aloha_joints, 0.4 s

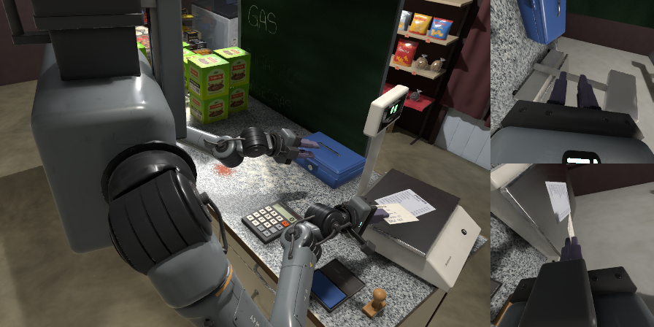R joints 24 22 -57 102 40 -43 -70, 616 -72 1160, 96 10 -27, 27 3 96, 0. L joints 15 43 -50 122 40 -50 -64, 561 208 1197, 96 0 -29, 29 0 96, 24. Torso joints 628. Base. Camera 3 -584 1796, 32 75 -58, 93 -36 5
[0.258, 0.758, -0.866, 2.132, 0.696, -0.869, -1.114, 0.25, 0.412, 0.385, -0.998, 1.783, 0.693, -0.752, -1.218, 0.00, 0.628, 0.000, 0.000, 0.000]

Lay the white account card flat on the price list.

[0.258, 0.759, -0.865, 2.133, 0.694, -0.869, -1.112, 0.25, 0.580, 0.170, -0.934, 1.441, 0.512, -0.764, -1.127, 0.00, 0.628, 0.000, 0.000, 0.000]
